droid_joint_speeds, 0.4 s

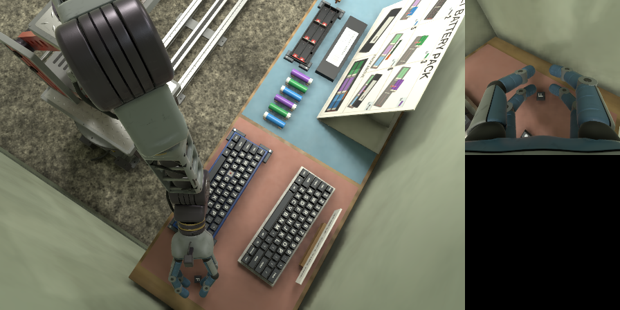R joints 28 61 108 32 -48 83, 754 -412 46, 47 -70 -55, -83 -56 1, 21, tips 18 -19 146, 18 19 146, -18 19 147, -18 -19 146. Torso joints 546. Camera 771 -305 926, -13 23 -97, 84 54 2

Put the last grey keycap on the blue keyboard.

[-0.01, 0.02, 0.00, 0.00, -0.01, 0.01, 0.83, 0.000, 0.000, 0.000, 0.000, 0.000, 0.000, 0.000, 0.000, 0.000, 0.000, 0.000, 0.000, 0.000]
